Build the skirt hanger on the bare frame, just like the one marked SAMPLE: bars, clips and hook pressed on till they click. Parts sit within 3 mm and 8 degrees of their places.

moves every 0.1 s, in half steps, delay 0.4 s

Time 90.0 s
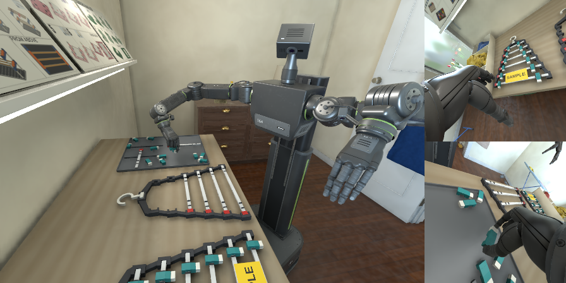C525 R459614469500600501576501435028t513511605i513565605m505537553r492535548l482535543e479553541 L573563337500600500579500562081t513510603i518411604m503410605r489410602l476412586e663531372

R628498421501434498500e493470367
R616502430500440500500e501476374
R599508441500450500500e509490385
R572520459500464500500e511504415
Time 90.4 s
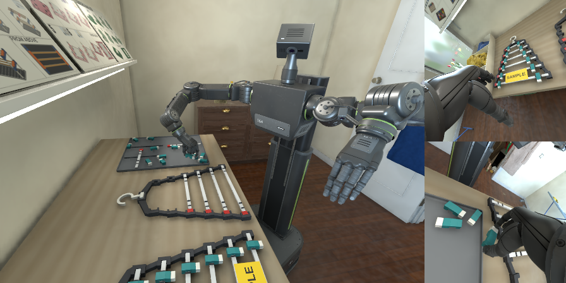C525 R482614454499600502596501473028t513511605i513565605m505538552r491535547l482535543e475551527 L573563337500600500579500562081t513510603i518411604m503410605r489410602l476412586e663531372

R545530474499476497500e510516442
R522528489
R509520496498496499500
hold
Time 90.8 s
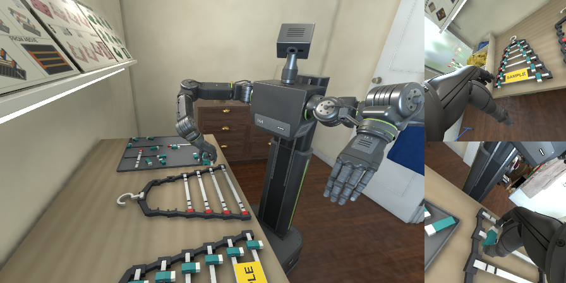C525 R503614441498600502600501510028t513511605i513565605m505538552r491535547l482535543e475546504 L573563337500600500579500562081t513510603i518411604m503410605r489410602l476412586e663531372

hold
R501500503
hold
hold
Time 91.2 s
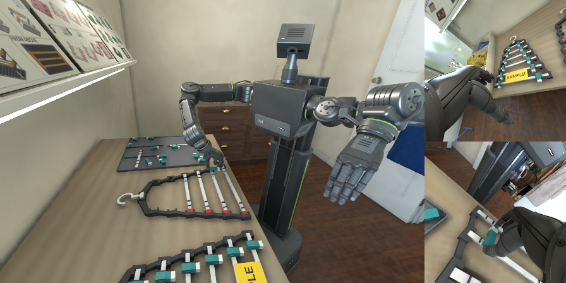C525 R509619437499600502598500520028t513511605i513565605m505538552r491535547l482535543e476549496 L573563337500600500579500562081t513510603i518411604m503410605r489410602l476412586e663531372

hold
hold
R497500505
hold
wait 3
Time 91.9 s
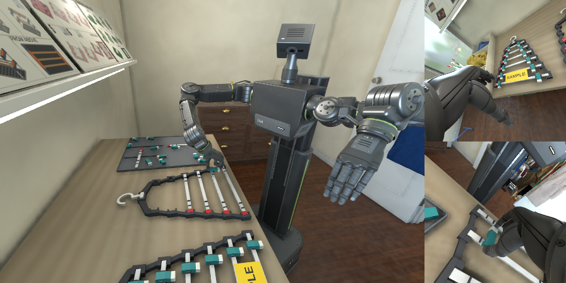C525 R509620437499600502598501520028t513511605i513565605m505538552r491535547l482535543e476549496 L573563337500600500579500562081t513510603i518411604m503410605r489410602l476412586e663531372

R497502501501498498500
R496508500
R496512500501498498500
R497512501
R501512503
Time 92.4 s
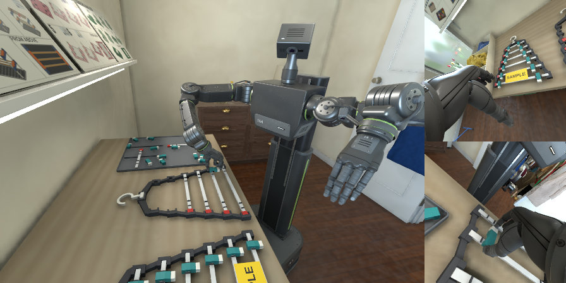C525 R508620437499600502598501520028t513511605i513565605m505538552r491535547l482535543e476549497 L573563337500600500579500562081t513510603i518411604m503410605r489410602l476412586e663531372

R500512504t500512498i501488498r500501500
Rt500504500i500496500
Rt500499500i500501500r500499500
Ri500501500r500499500
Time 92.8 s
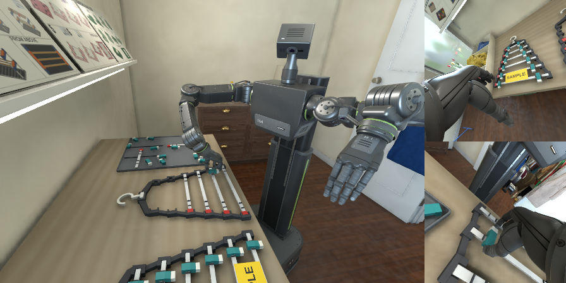C525 R508622437500600503598499521028t513511605i513565605m505538552r491535547l482535543e476550496 L573563337500600500579500562081t513510603i518411604m503410605r489410602l476412586e663531372

Rt500498500i500502500
Rt500498500i500502500
Rt500495500i500505500m500500502r500500501l500500501
Rt500497500m500499505
Rr500499505l500499503
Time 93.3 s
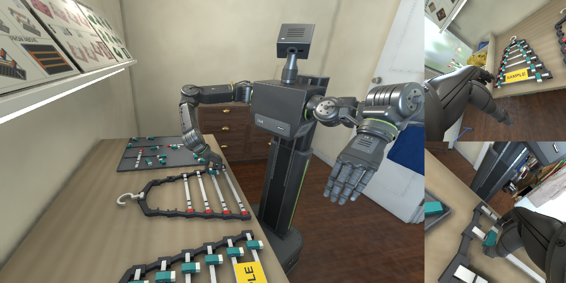C525 R508623437500600503598500521030t512510605i512567605m505538552r491535547l482535543e476551496 L573563337500600500579500562081t513510603i518411604m503410605r489410602l476412586e663531372

Rm500500505r500499504l501498505
Rm500500505
Rr500500502l500500503
Rm500499503r500500502l500500501
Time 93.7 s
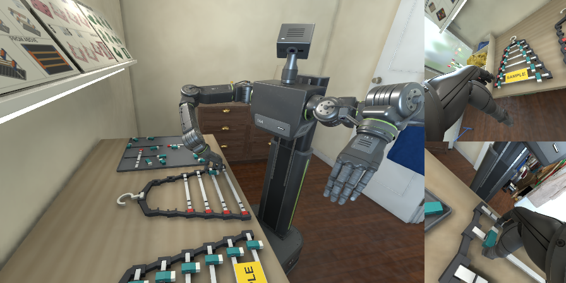C525 R508623437500600503598500521036t512506605i512572605m505538554r491535548l481535543e476551496 L573563337500600500579500562081t513510603i518411604m503410605r489410602l476412586e663531372

Rm500500502l500500501
Rm500500501r500500502l500500501
hold
Rl501500501
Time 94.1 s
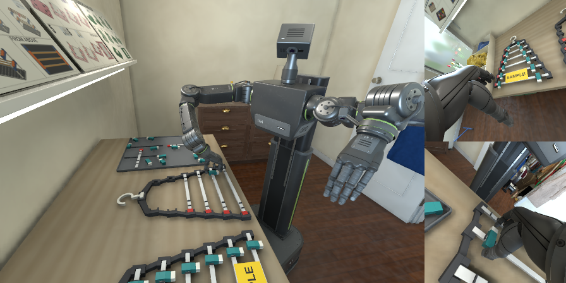C525 R508623437500600502598500521037t512506605i512573605m505537561r491534552l482533548e476551496 L573563337500600500579500562081t513510603i518411604m503410605r489410602l476412586e663531372

R501490503r500500501e500488496
R501482503499500497500e500482496 Le498498499
R501478503501500494500e500480496
R504478502500500491500e500484496
R510482503501500489500
R518486505499500488500
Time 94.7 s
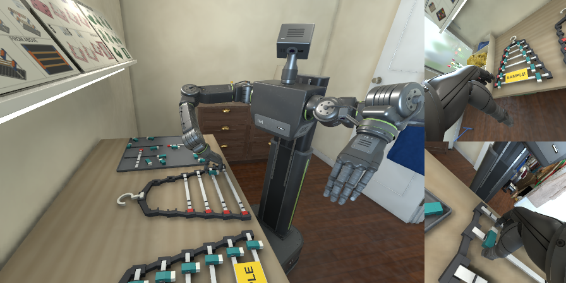C525 R508622437500600502598500521037t512505605i512573605m505537562r491534555l482533550e476551496 L573563337500600500579500562081t513510603i518411604m503410605r489410602l476412586e663531372

R525492509500500487500
R527496510500500487500
R523500508501500489500
R518504505
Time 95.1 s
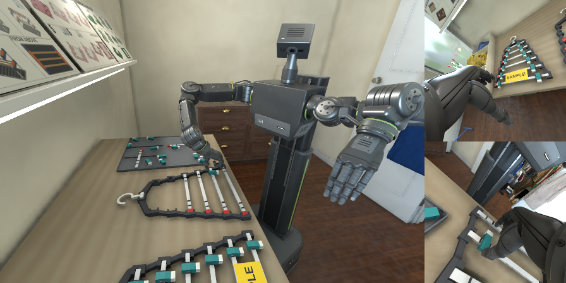C525 R509619437505600503598494521037t512505605i512573605m505537562r491534555l482533550e476548495 L573563337500600500579500562081t513510603i518411604m503410605r489410602l476412586e663530372

R512510504500500496500
R505516503
R501520503
R500526504t500501500
